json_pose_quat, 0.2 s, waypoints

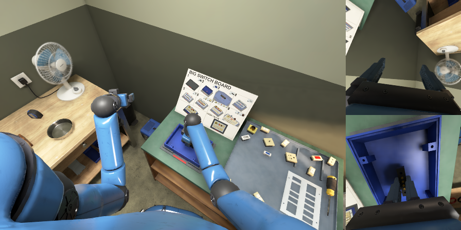R 512 12 47, 0 0 -100, -93 37 0, 17. L 542 359 319, 75 23 -62, -30 96 0, 94. Base. Camera 103 15 854, 58 13 -80, 21 -98 0
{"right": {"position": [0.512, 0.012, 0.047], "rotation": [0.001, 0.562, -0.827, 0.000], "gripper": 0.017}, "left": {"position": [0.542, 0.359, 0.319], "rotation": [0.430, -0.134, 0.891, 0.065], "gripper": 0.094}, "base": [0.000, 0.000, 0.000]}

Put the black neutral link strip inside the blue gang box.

{"right": {"position": [0.511, 0.012, 0.040], "gripper": 0.000}}
